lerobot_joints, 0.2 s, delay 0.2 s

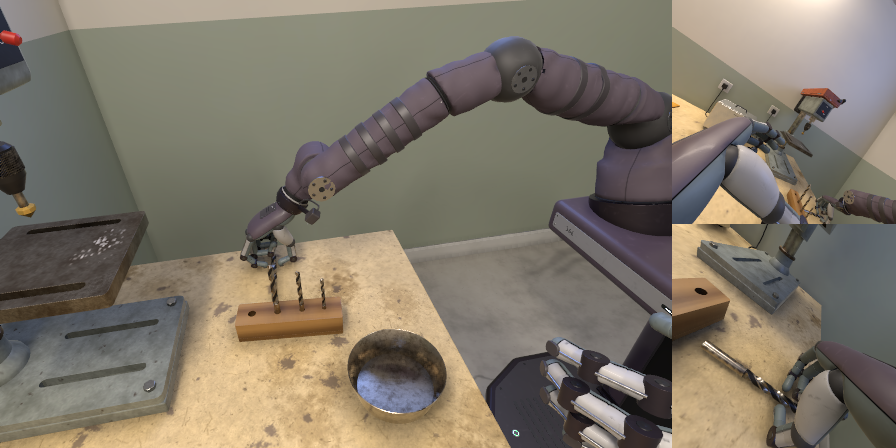R joints -15 66 -29 60 7 20 -1, 819 -226 -4, 1 -1 -100, 100 -2 1, 8, tips 16 24 122, 16 59 123, 7 35 80, -9 32 70, -22 32 62. L joints 38 11 2 110 89 67 -65, 547 279 287, 32 -93 -20, -93 -26 -25, 114, tips 15 24 137, 21 -109 141, 4 -109 141, -13 -110 136, -28 -111 118. Torso joints 527. Camera 775 425 519, -12 -83 -55, -98 17 -4
{"right_j1.pos": -14.6, "right_j2.pos": 66.5, "right_j3.pos": -28.5, "right_j4.pos": 59.8, "right_j5.pos": 7.5, "right_j6.pos": 20.2, "right_j7.pos": -1.1, "right_grip.pos": 7, "right_thumb_x.pos": 15.8, "right_thumb_y.pos": 24.3, "right_thumb_z.pos": 121.8, "right_index_x.pos": 16.2, "right_index_y.pos": 59.4, "right_index_z.pos": 122.7, "right_middle_x.pos": 6.8, "right_middle_y.pos": 35.0, "right_middle_z.pos": 79.6, "right_ring_x.pos": -8.9, "right_ring_y.pos": 31.9, "right_ring_z.pos": 69.8, "right_little_x.pos": -22.4, "right_little_y.pos": 31.9, "right_little_z.pos": 62.5, "left_j1.pos": 38.5, "left_j2.pos": 11.4, "left_j3.pos": 2.2, "left_j4.pos": 110.2, "left_j5.pos": 89.4, "left_j6.pos": 66.7, "left_j7.pos": -64.7, "left_grip.pos": 100, "left_thumb_x.pos": 15.1, "left_thumb_y.pos": 24.4, "left_thumb_z.pos": 137.4, "left_index_x.pos": 21.1, "left_index_y.pos": -109.3, "left_index_z.pos": 140.6, "left_middle_x.pos": 4.0, "left_middle_y.pos": -109.3, "left_middle_z.pos": 140.5, "left_ring_x.pos": -12.6, "left_ring_y.pos": -110.0, "left_ring_z.pos": 135.9, "left_little_x.pos": -28.0, "left_little_y.pos": -111.1, "left_little_z.pos": 118.1, "t1.pos": 527.2}

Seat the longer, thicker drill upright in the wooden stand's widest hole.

{"right_j1.pos": -14.5, "right_j2.pos": 66.6, "right_j3.pos": -28.5, "right_j4.pos": 59.6, "right_j5.pos": 7.5, "right_j6.pos": 20.2, "right_j7.pos": -1.1, "right_grip.pos": 2, "right_thumb_x.pos": 16.3, "right_thumb_y.pos": 25.6, "right_thumb_z.pos": 121.9, "right_index_x.pos": 17.3, "right_index_y.pos": 51.8, "right_index_z.pos": 122.8, "right_middle_x.pos": 6.8, "right_middle_y.pos": 35.1, "right_middle_z.pos": 79.8, "right_ring_x.pos": -8.9, "right_ring_y.pos": 31.9, "right_ring_z.pos": 69.9, "right_little_x.pos": -22.5, "right_little_y.pos": 31.9, "right_little_z.pos": 62.6, "left_j1.pos": 38.5, "left_j2.pos": 11.4, "left_j3.pos": 2.2, "left_j4.pos": 110.1, "left_j5.pos": 89.4, "left_j6.pos": 66.7, "left_j7.pos": -64.6, "left_grip.pos": 100, "left_thumb_x.pos": 15.1, "left_thumb_y.pos": 24.4, "left_thumb_z.pos": 137.4, "left_index_x.pos": 21.1, "left_index_y.pos": -109.3, "left_index_z.pos": 140.6, "left_middle_x.pos": 4.0, "left_middle_y.pos": -109.3, "left_middle_z.pos": 140.5, "left_ring_x.pos": -12.6, "left_ring_y.pos": -110.0, "left_ring_z.pos": 135.9, "left_little_x.pos": -28.0, "left_little_y.pos": -111.1, "left_little_z.pos": 118.1, "t1.pos": 527.1}
